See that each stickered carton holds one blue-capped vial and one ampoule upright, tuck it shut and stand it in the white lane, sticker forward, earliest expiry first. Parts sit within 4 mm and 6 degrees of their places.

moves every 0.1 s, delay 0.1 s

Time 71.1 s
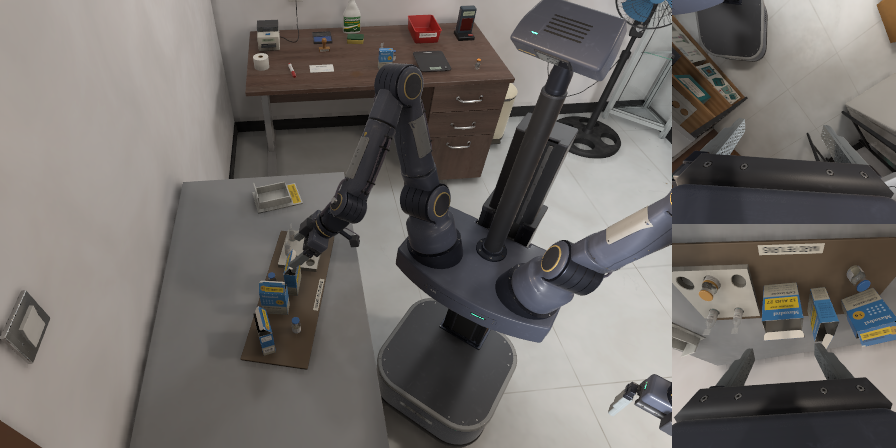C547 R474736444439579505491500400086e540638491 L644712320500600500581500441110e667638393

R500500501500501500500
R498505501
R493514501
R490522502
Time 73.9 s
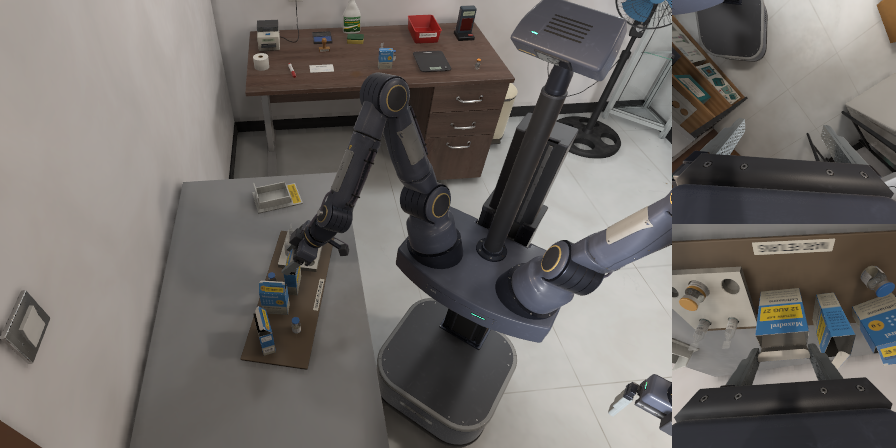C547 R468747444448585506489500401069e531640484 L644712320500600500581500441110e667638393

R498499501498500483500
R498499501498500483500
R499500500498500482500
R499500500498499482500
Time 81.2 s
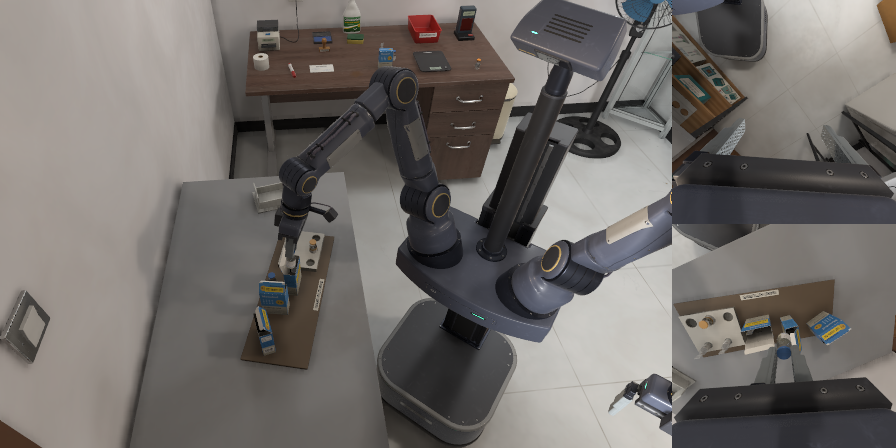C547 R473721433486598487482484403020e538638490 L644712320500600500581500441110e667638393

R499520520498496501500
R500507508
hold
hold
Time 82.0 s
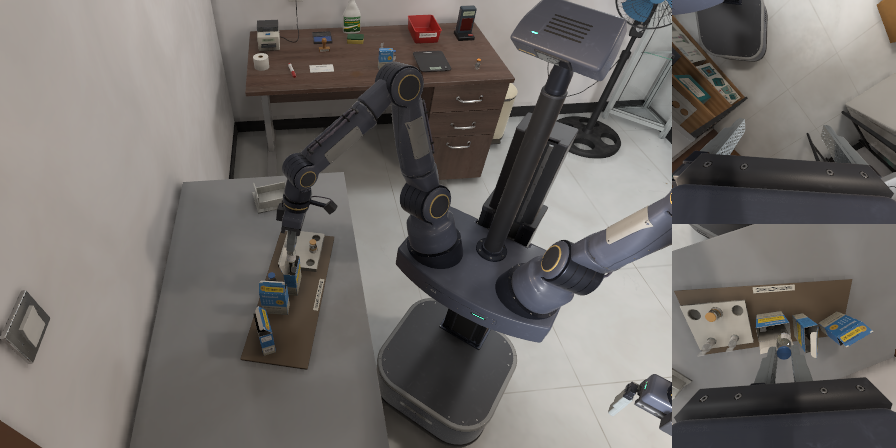C547 R473731442485597483489481402020e538638491 L644712320500600500581500441110e667638393

R499524500
R499526500499500499500
R499526500498500498500
R498525500498500498500
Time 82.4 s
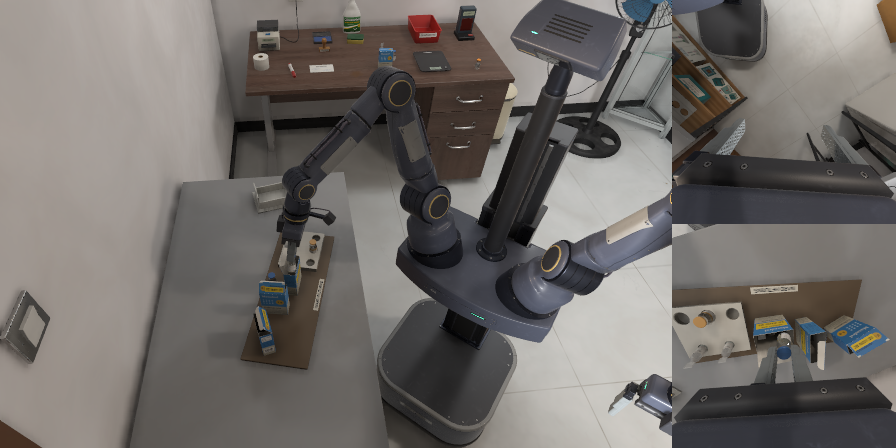C547 R472741441487597482489480403020e532640487 L644712320500600500581500441110e667638393

R499524500498500498500
R500520500
R500516500499499499500
R500513500
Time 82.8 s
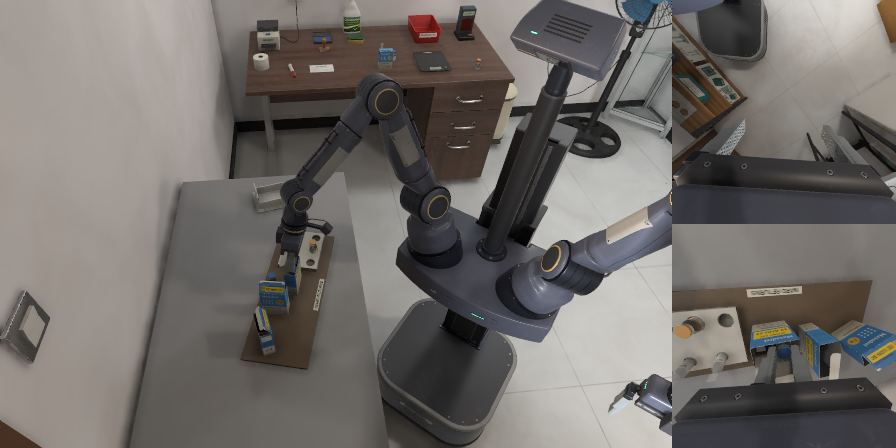C547 R471751441489597479489478403020e527642484 L643712320500600500581500441110e667638393

R499512500500500499510
R500507501500500499504
R500502501
hold
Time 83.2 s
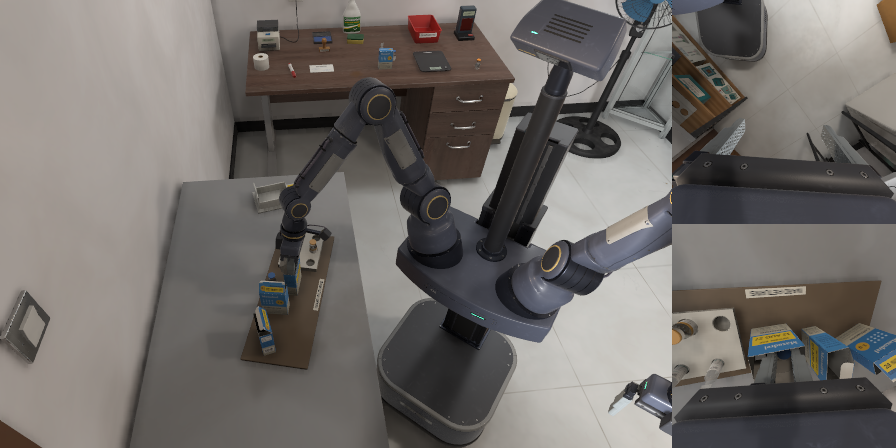C547 R471755441491597479489478403021e524643482 L643712320500600500581500441110e667638393

hold
hold
hold
hold
R502488503
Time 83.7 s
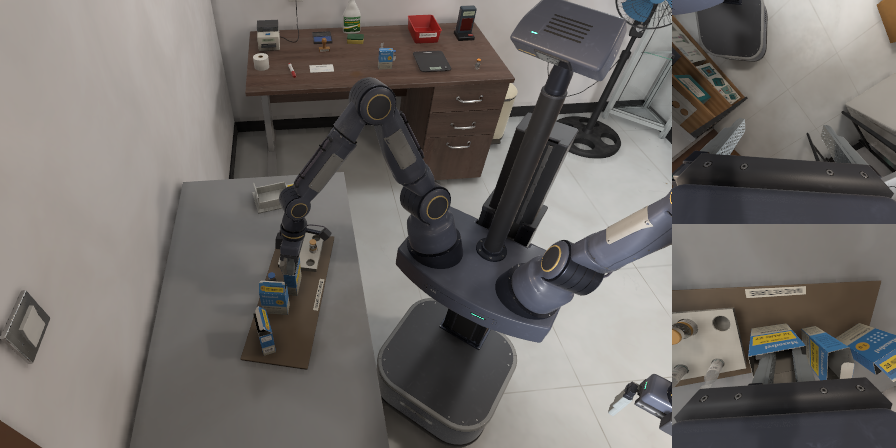C547 R471755441491597479489478403024e524643482 L644712320500600500581500441110e668638393

R503477506501500500500
R503468507505500500500
R502466506509500499500
R500464504509500499500
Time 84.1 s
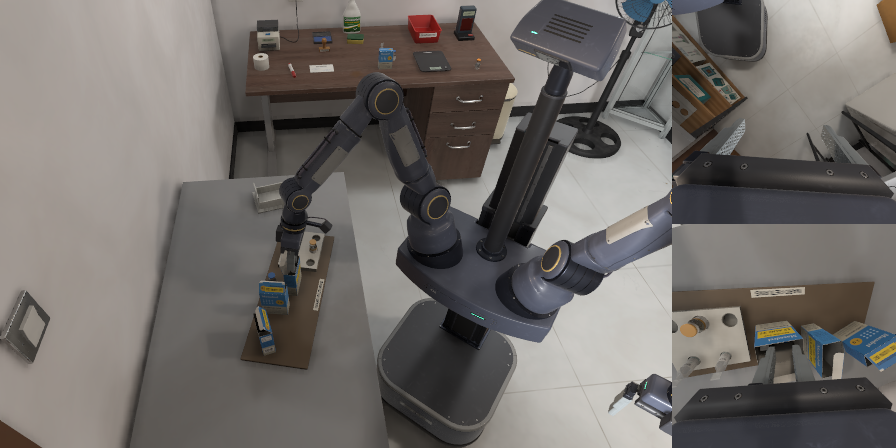C547 R472747443491598482489481402024e529641485 L644712320500600500581500441110e667638393

R496467503508500498521
R485486503508500495500
R475506503509500492500
R480512503506500494500
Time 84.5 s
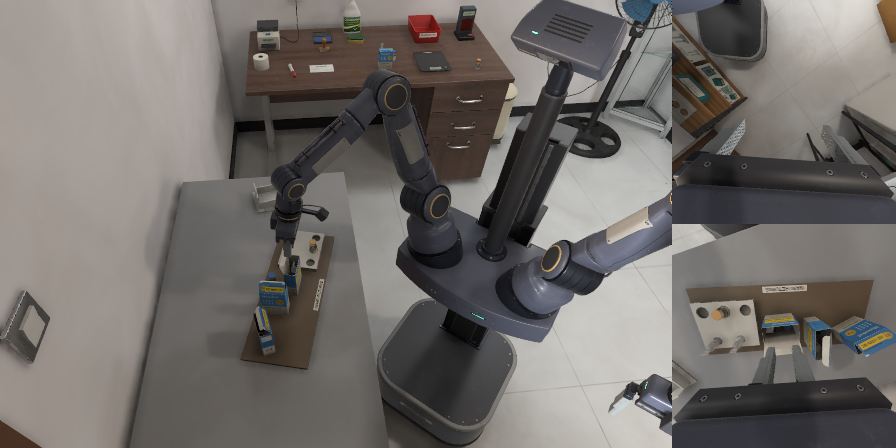C547 R468736444496600496489496401026e526642481 L644712320500600500581500441110e667638393

R493505502502500498500
hold
hold
hold
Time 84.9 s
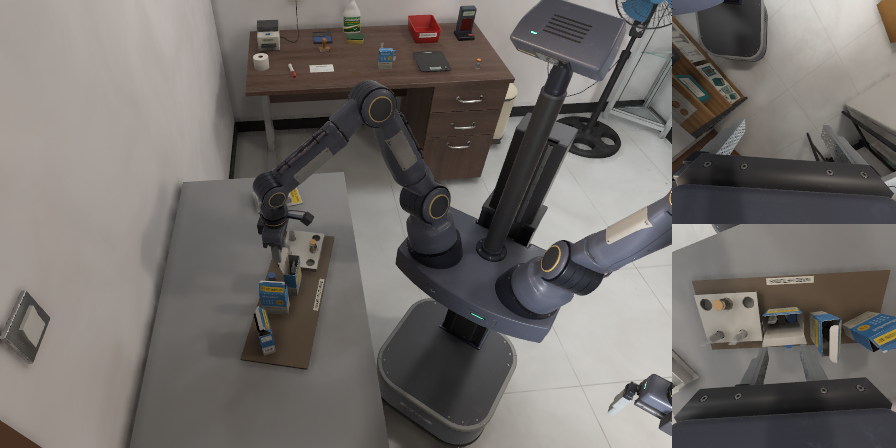C547 R464738445500600500489500401045e524643480 L644712320500600500581500441110e668638393

hold
hold
R500504500
R500508500
R500509500
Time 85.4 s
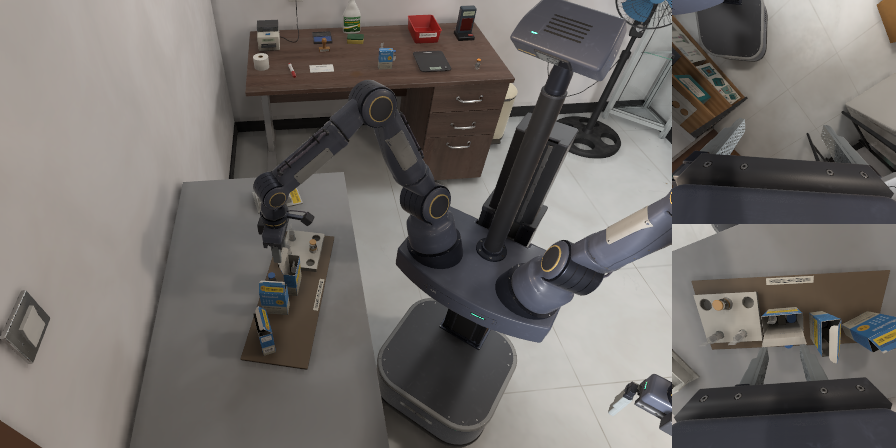C547 R464739444500600500489500401045e524643479 L644712320500600500581500441110e667638393

R501505501
R503502501
R505500501
R507500500
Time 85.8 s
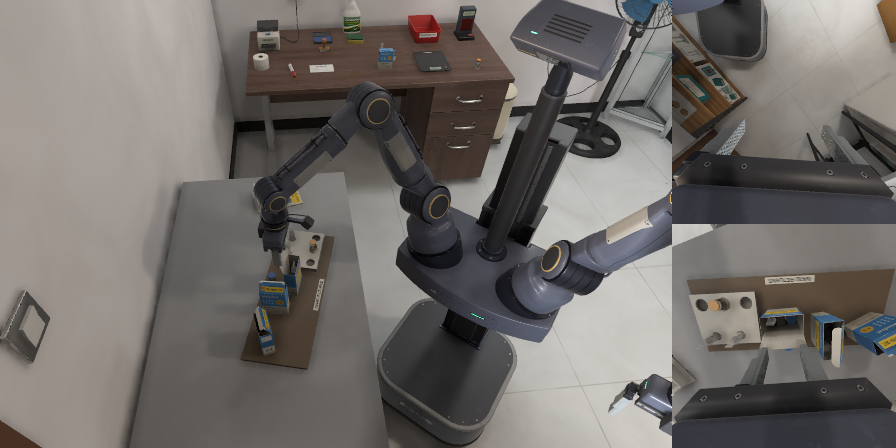C547 R464741444500600500489500401045e523644479 L644712320500600500581500441110e667638393

R509500500
R511501500
R511502500
R510502500
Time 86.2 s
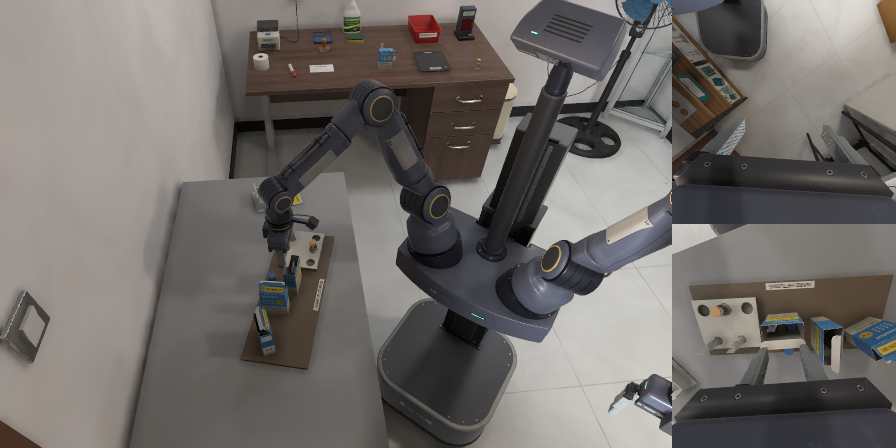C547 R468742444500600500489500401045e525642480 L644712320500600500581500441110e667638393

R509503500
R509505499
R509506499
R507506500
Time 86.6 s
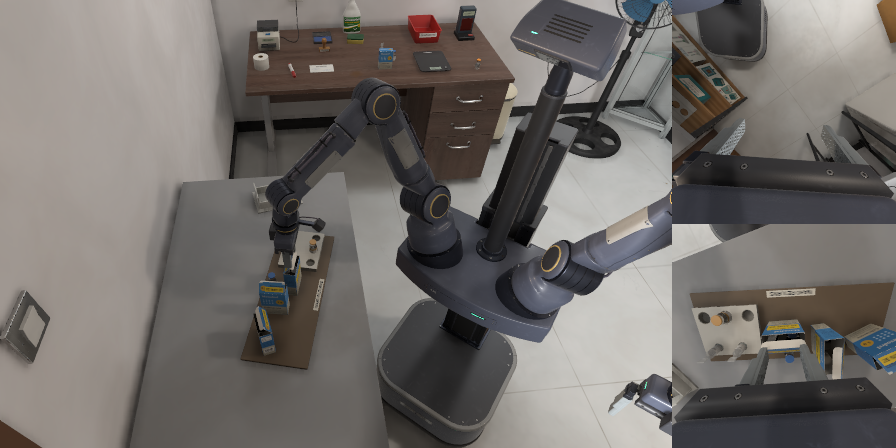C547 R471743444500600500489500401045e526642480 L644712320500600500581500441110e668638393

R506508500
R505509500
R504509500
R502508501
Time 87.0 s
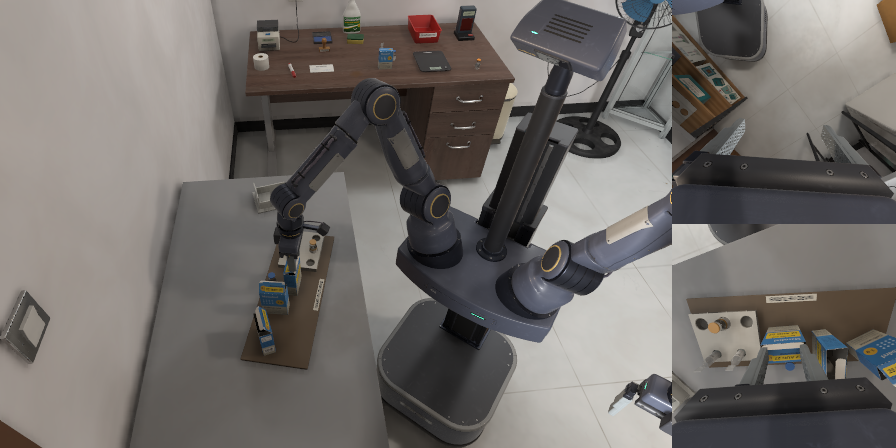C547 R474747443500600500489500401045e525642480 L644712320500600500581500441110e668638393

R501507501
R501504501
hold
hold
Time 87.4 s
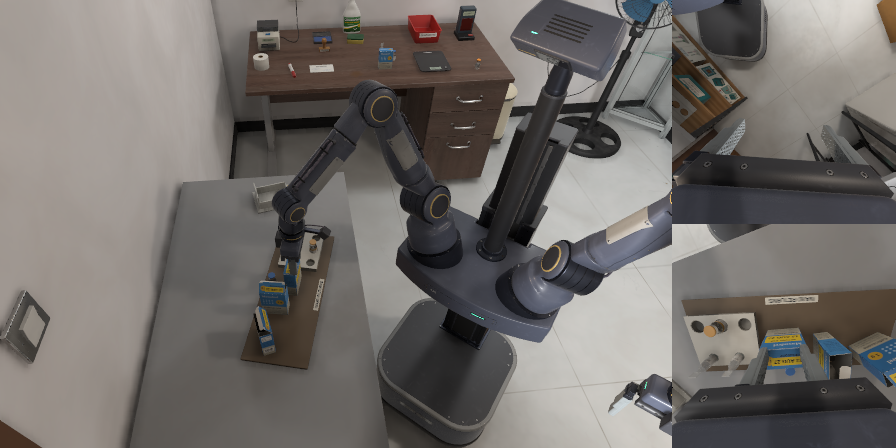C547 R474750443500600500489500401045e524643479 L644712320500600500581500441110e667638393

R499495501
R498491502500500500540
R494490502500501500540
R491493501500501500540
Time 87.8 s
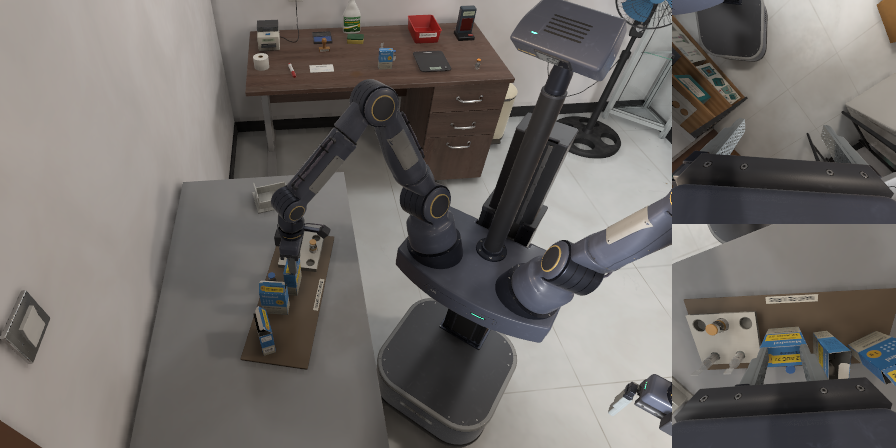C547 R474748443500600500489500401045e525642480 L644712320500600500581500441110e667638393

R494496501500500500540
R498498501500500500540
R500499501500500500527
hold
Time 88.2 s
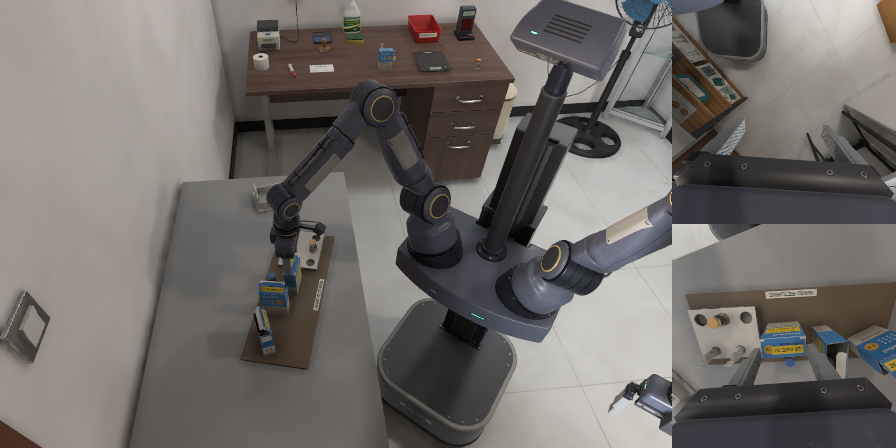C547 R471746443500600500488500401081e525643479 L644712320500600500581500441110e667638393

R501500501
hold
hold
hold
R501510501e493504500
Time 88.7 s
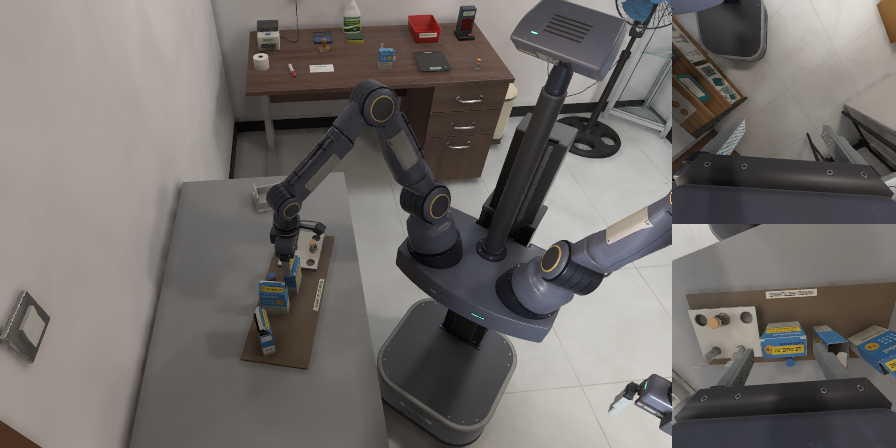C547 R471746444500600500488500401086e525643479 L644712320500600500581500441110e667638393

R501521501
R500526501
R500525500
R501516501
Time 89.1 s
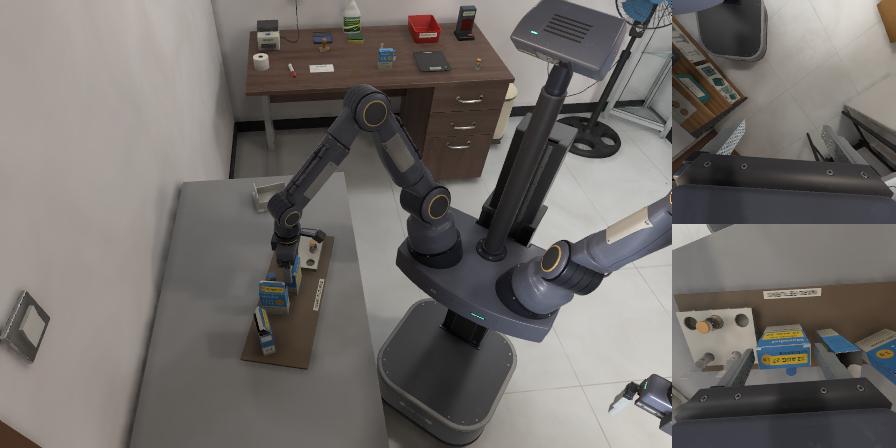C547 R471756444500600500488500401086e519646477 L643712320500600500581500441110e668638393

hold
hold
R500499500500500500481
R500499500
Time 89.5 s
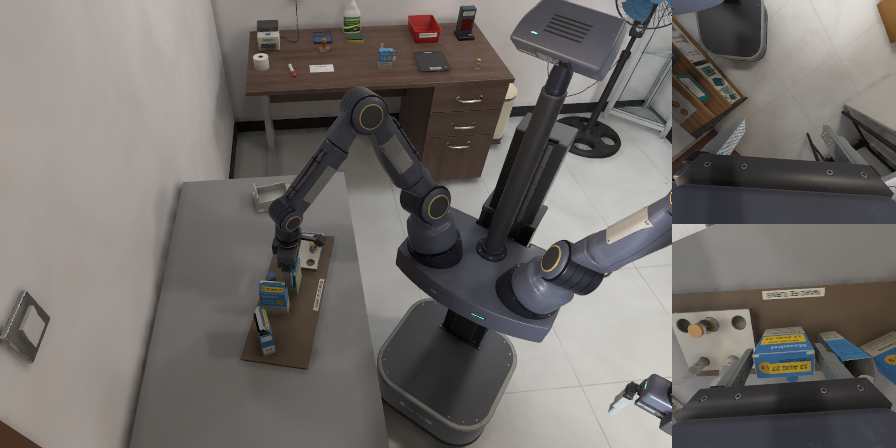C547 R471758444500600500488500401086e519646477 L644712320500600500581500441110e667638393

hold
R501499501
hold
hold
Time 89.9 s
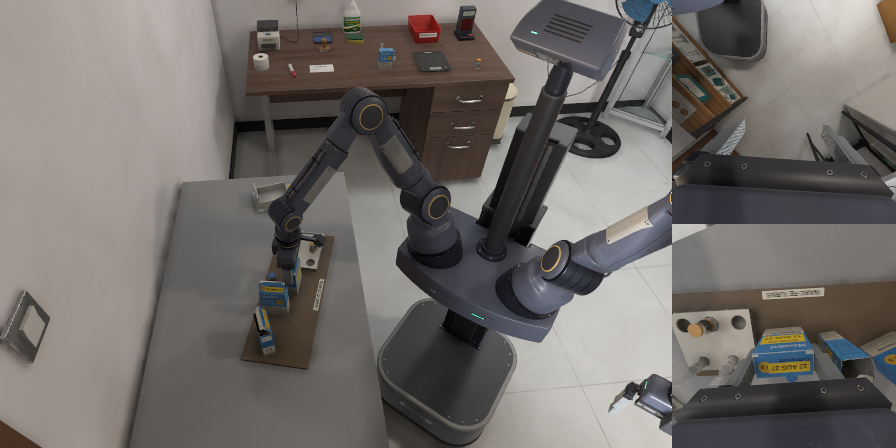C547 R471758444500600500488500401070e519646477 L644712320500600500581500441110e667638393

hold
hold
R499483507500499500500
R498466515500497500500
R497456523500496500500
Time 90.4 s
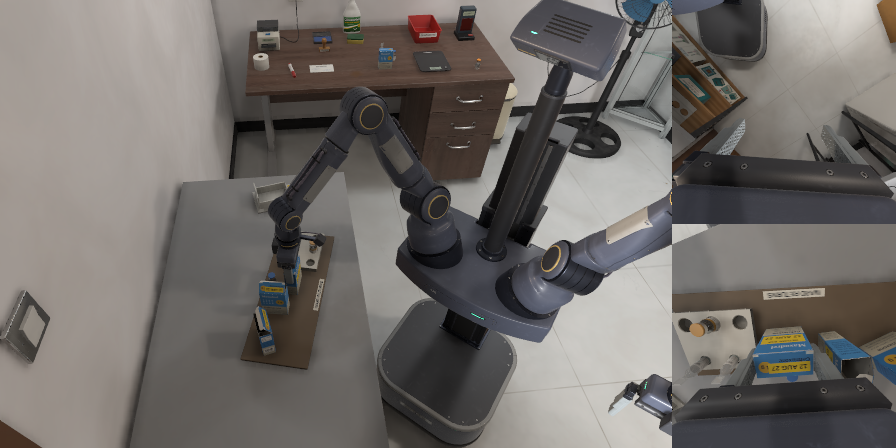C547 R471753445500600500489500401070e523644480 L643713320500600500581500441110e667638393

R496453528500495500500
R495452530500494500500
R496454531500494500500
R495466535500494500500
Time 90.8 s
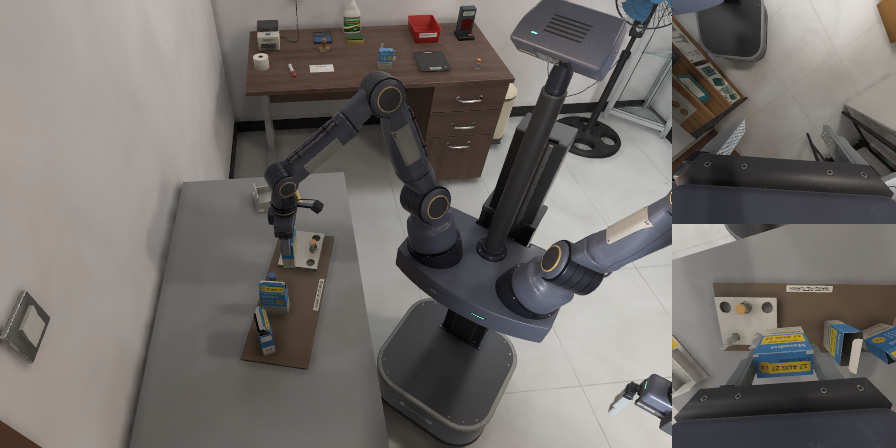C547 R469736455500600500496500400070e531640487 L644712320500600500581500441110e667638393

R493478542500494500500
R492494549500494500500
R492506553500494500500
R491511555500495500500
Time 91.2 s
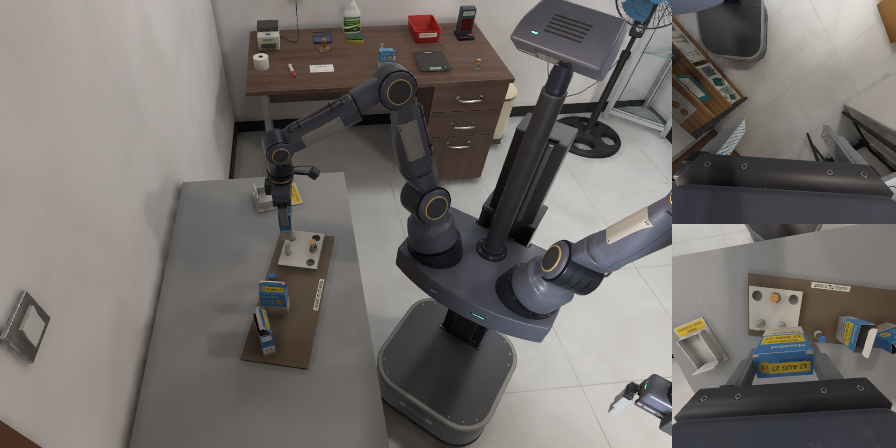C547 R467726472500600500505500400070e537638491 L644712320500600500581500441110e667638393

R491512556501494500500
R491512556501494500500
R492512556500494500500
R491512556500494500500
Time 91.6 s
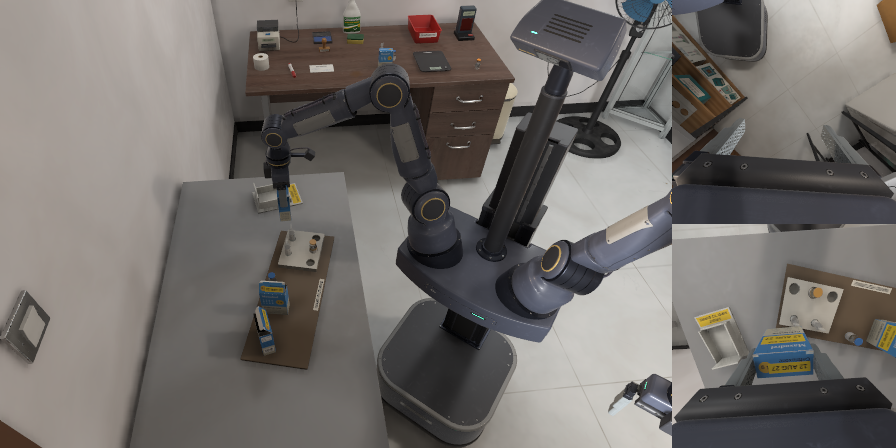C547 R462732499500600500515500401070e532641491 L643712320500600500581500441110e667638393

R491511555501494501500
R491512557501494501500
R492511555500494500500
R492511554500494500500
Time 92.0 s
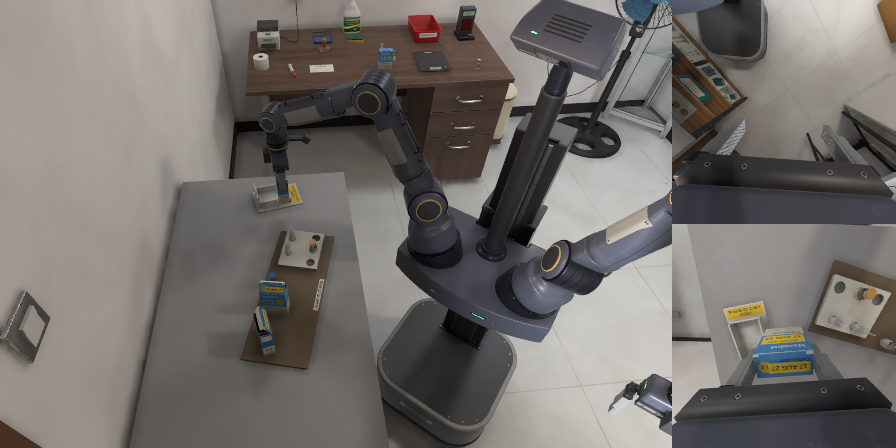C547 R459737522500600500523500403070e521646493 L643712320500600500581500441110e667638393

R493511551500494500500
R496507533
R499502513501499501500
hold
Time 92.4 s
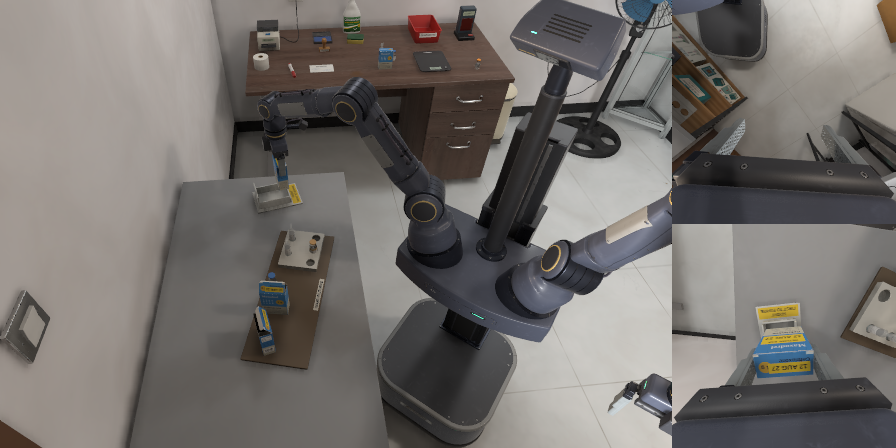C547 R456741539501600499530499404070e514652497 L643712320500600500581500441110e667638393

hold
hold
hold
R500499499
hold
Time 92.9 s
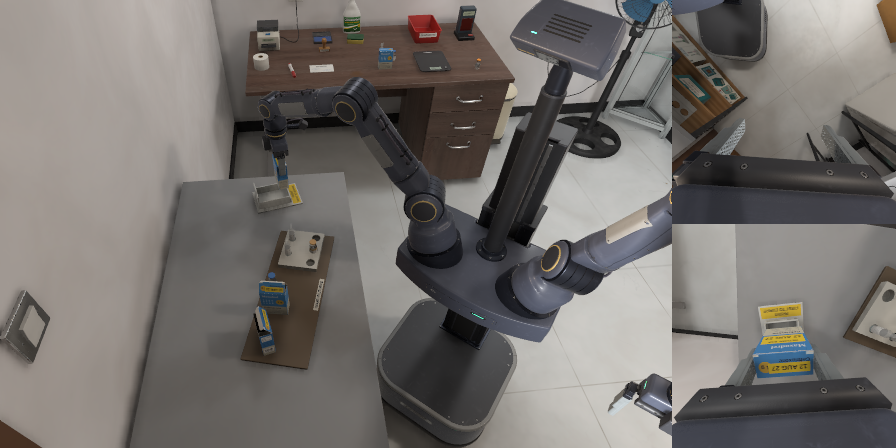C547 R456741539500600500530500404070e515652497 L643712320500600500581500441110e667638393

hold
R501499500
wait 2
R499507502499499500500
R497516504
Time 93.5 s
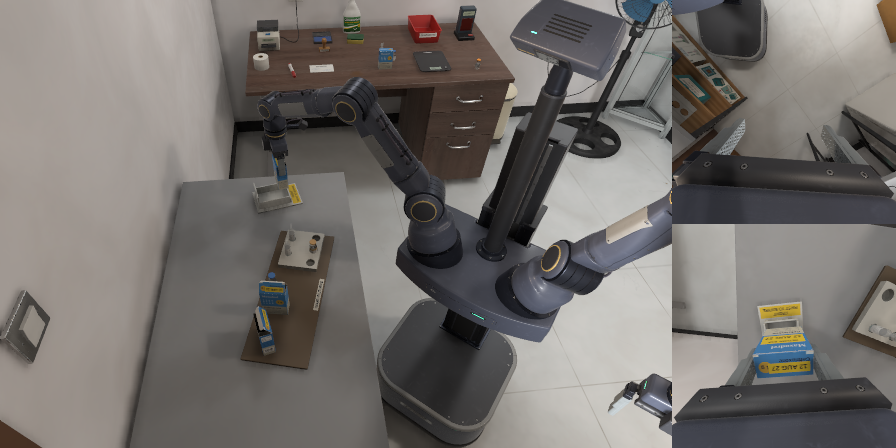C547 R456742539500600500530500405070e514653497 L644712320500600500581500441110e667638393

R498522504
R502524502
R503525500
R503524500
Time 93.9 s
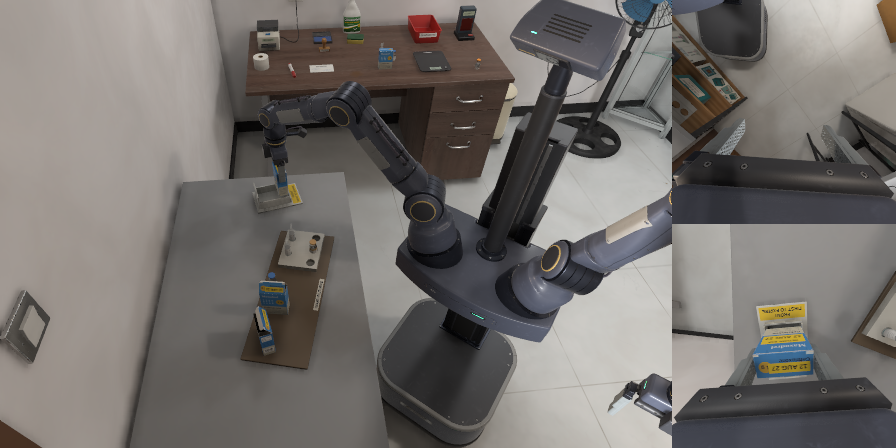C547 R455752540500600500530500405070e510657498 L643712320500600500581500441110e667638393

R502518500
R501513500
R501506500
hold
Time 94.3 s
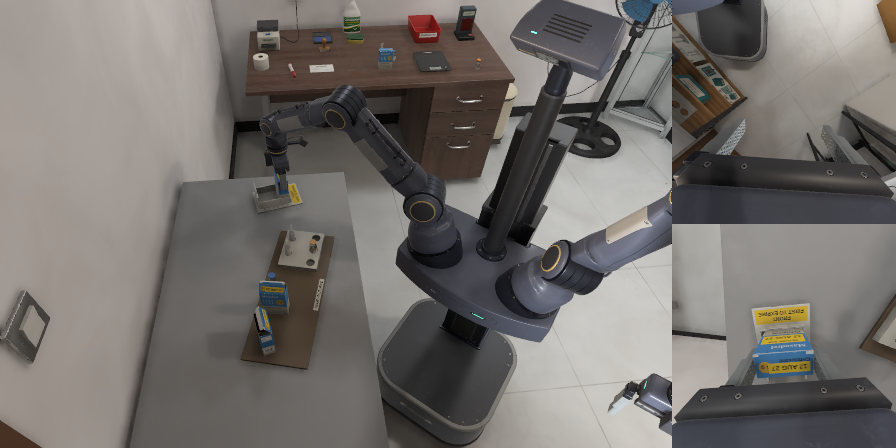C547 R455758540500600500530500405070e508659499 L643712320500600500581500441110e667638393

hold
R501500501500500500515
hold
hold
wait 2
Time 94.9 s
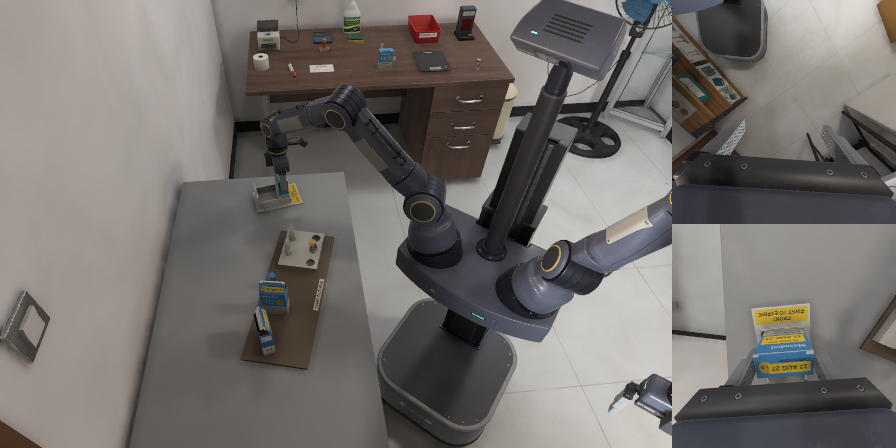C547 R455758540500600500531500405084e508659499 L643712320500600500581500441110e667638393

hold
R501487500
R501466500
R501452498500499500500
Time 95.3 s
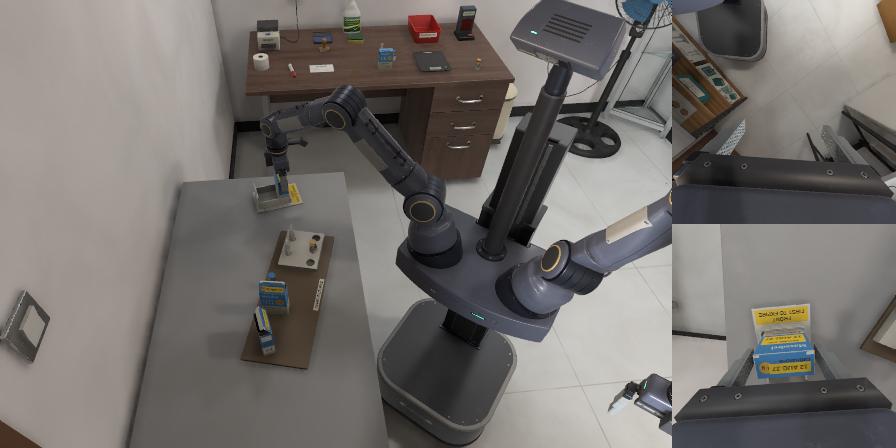C547 R455755540500600500530500405085e510656498 L643712320500600500581500441110e667638393

R502452493499497501500
R501463479498494503500
R502481461496489505500
R502495448495485507500
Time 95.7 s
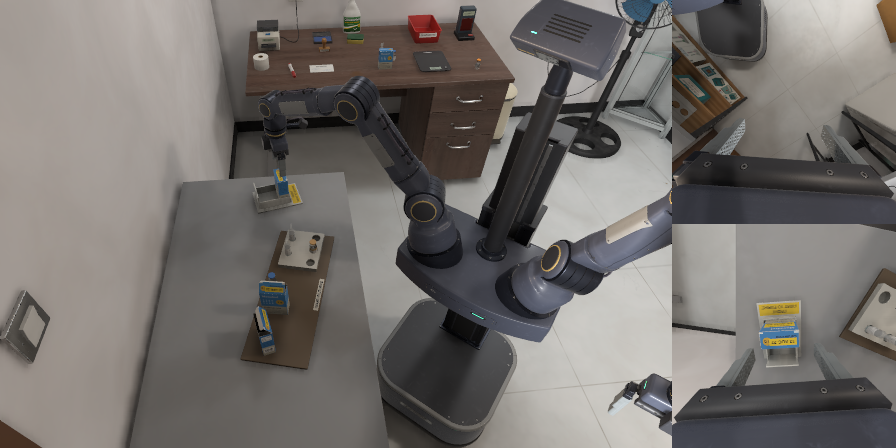C547 R455737534497600498536499407085e519648495 L643712320500600500581500441110e667638393

R503498442494482508500
R503498442494482508500
R502498443494483508500
R502499442493483508500
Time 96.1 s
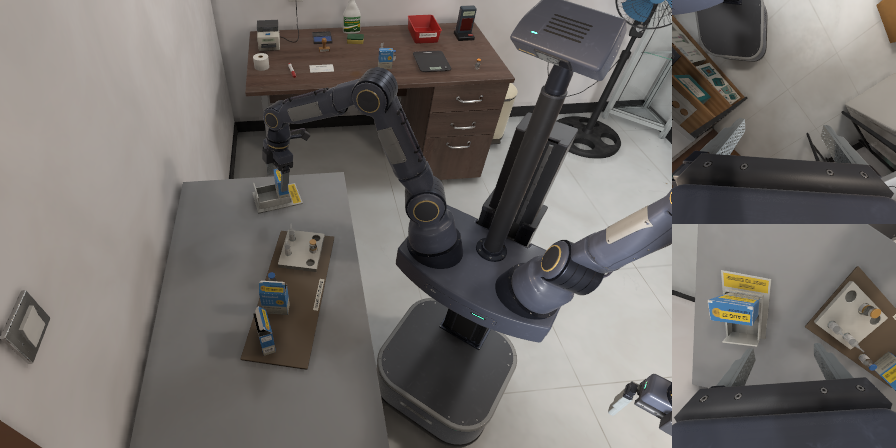C547 R456737510487598488559498419085e530642493 L643712320500600500581500441110e667638393

R503499443494483508500
R504499443493483507500
R504498443492483506500
R504498441491483506500
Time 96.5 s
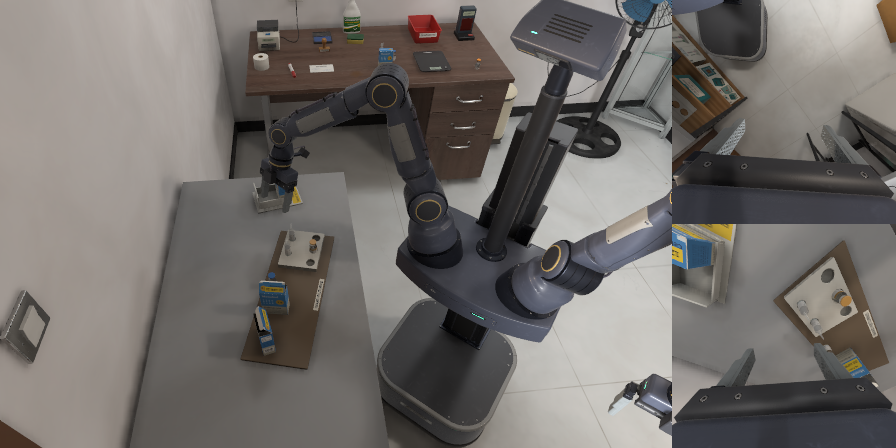C547 R457737485481595475577499437085e534640492 L644712320500600500581500441110e667638393

R504498441491483505500
R505498443491484504500
R505498443490483503500
R505497442490483503500
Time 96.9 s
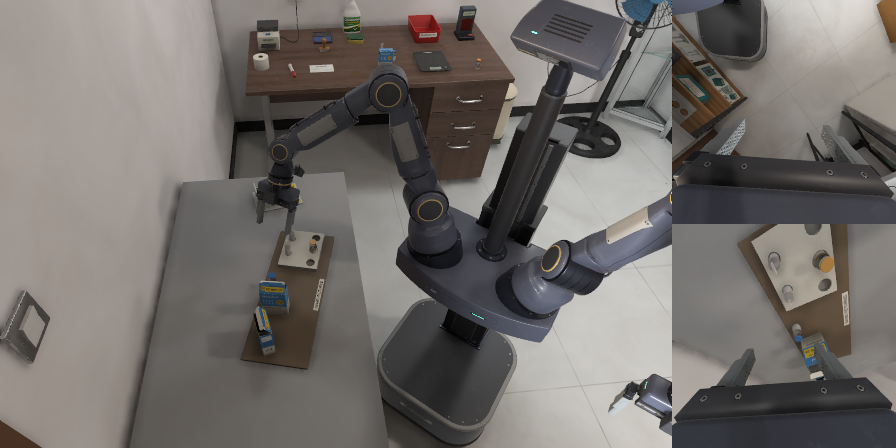C547 R458736460483589459591498458085e532640491 L643712320500600500581500441110e667638393

R505498442490483504500
R506498442490483504500
R506497442490483504500
R505497454492486503500
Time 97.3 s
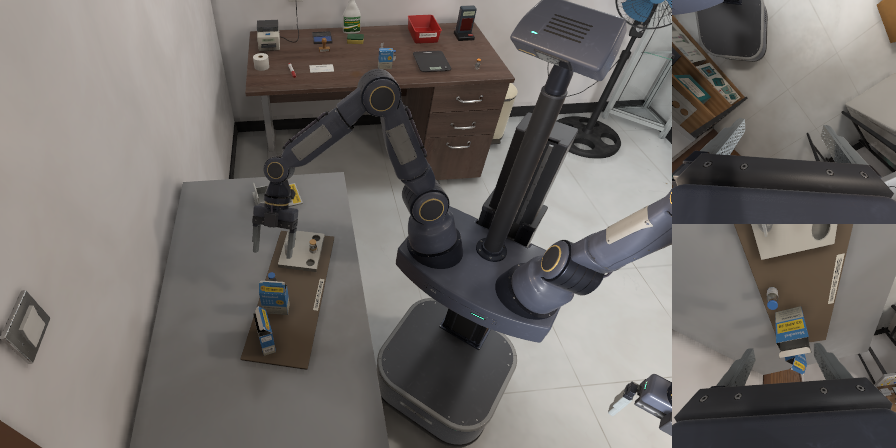C547 R460736438490583445598498479085e527642490 L643712320500600500581500441110e667638393

R503498478
hold
R501499502
hold
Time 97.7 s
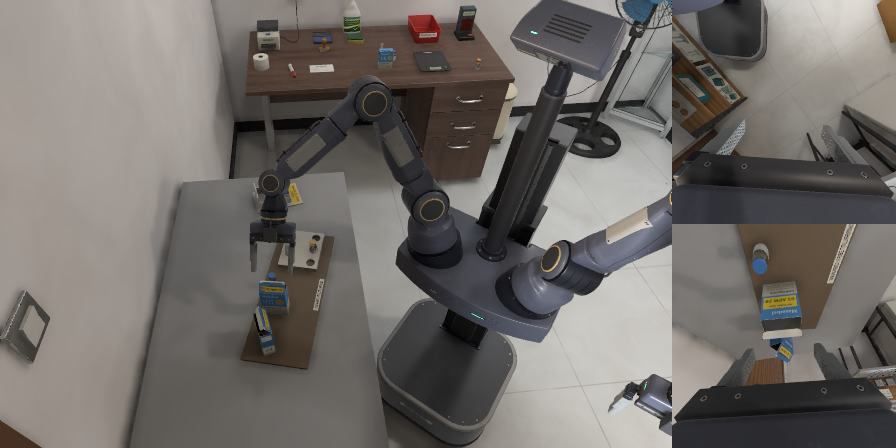C547 R461735426495579439600500491085e523644488 L643712320500600500581500441110e667638393

hold
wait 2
R501500502
hold
hold
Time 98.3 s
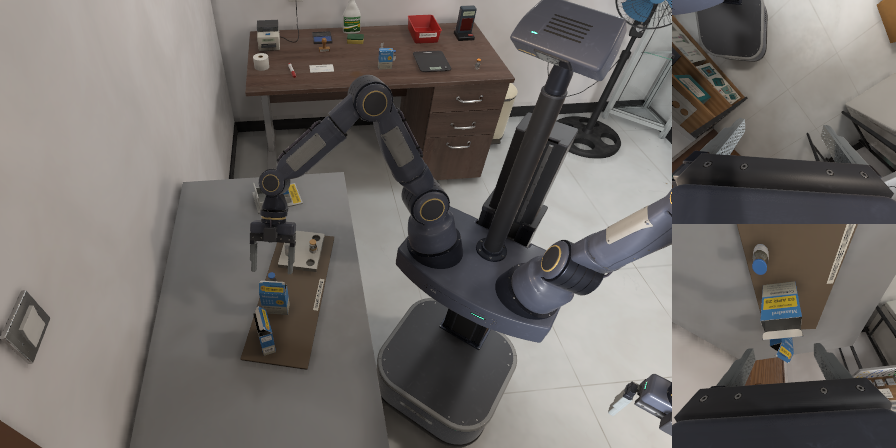C547 R461735426495579438600500491085e523644488 L644712320500600500581500441110e668638393

hold
R500509495500499500500
R499519491
R499524488500499500500
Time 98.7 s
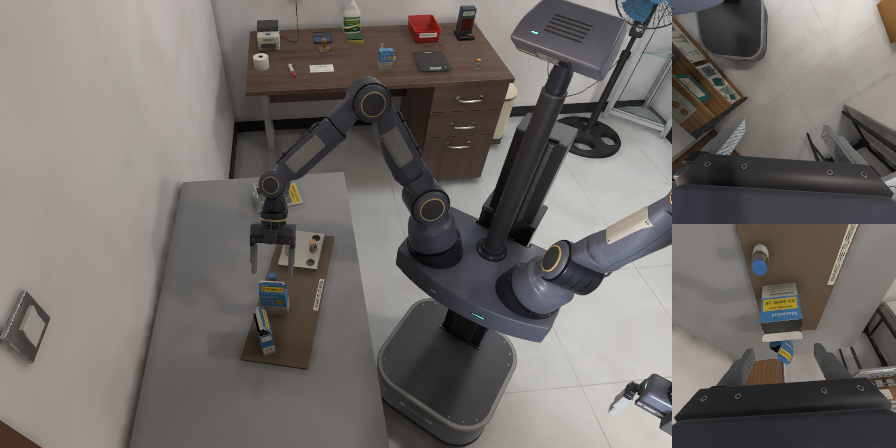C547 R460739424495579439600500492085e520646487 L644712320500600500581500441110e667638393

R499521490
R500515493
R500508496
R501502498
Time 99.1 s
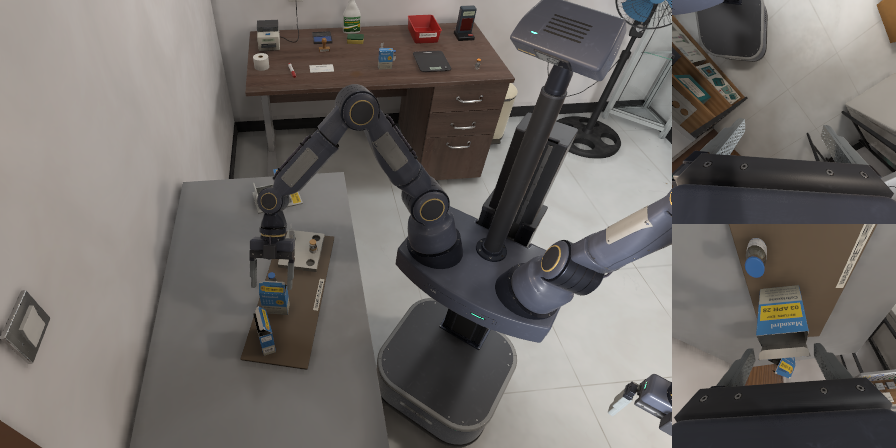C547 R460746421496579438600500493085e515649485 L643712320500600500581500441110e667638393

hold
hold
R500499501500500500480
hold
hold
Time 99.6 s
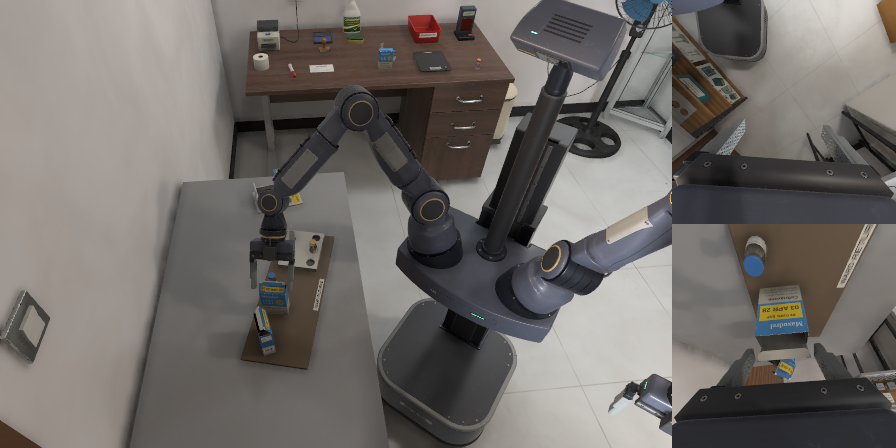C547 R460746421496579438600500492085e515649485 L643712320500600500581500441110e667638393

hold
hold
hold
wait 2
R501500500504500500500
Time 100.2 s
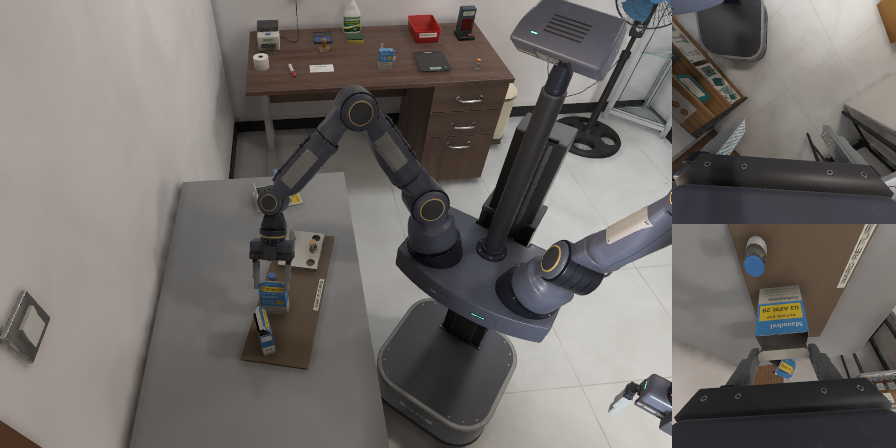C547 R460746421496579438600500492069e515649485 L643712320500600500581500441110e667638393

R501500500508500500500
R501500499513500499500
R501500499517500499500
R501500498518499499500
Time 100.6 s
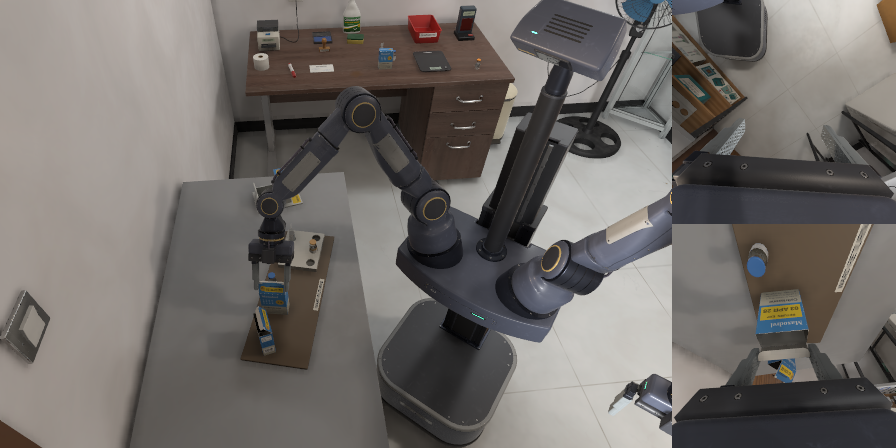C547 R460746420497588453600500493069e516648479 L644712320500600500581500441110e668638393

R501500499518500499500
R501501499518500499500
R501501499518500499500
R501501499519500499500
